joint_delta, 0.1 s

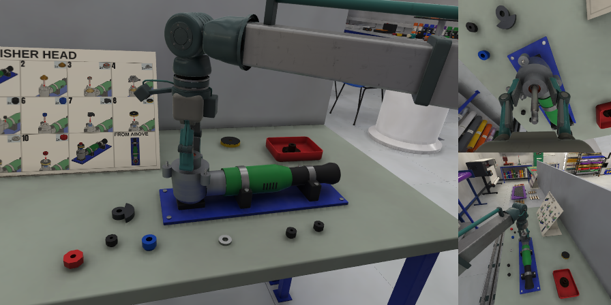R joints 38 91 224 224 0 -91 -16, 762 -562 116, 0 0 -100, -37 -93 0, 51. Torso joints 687. Base. Camera 846 -4 403, -25 -86 -44, -97 25 7

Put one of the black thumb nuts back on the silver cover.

R500508500500500492500505 B500500500
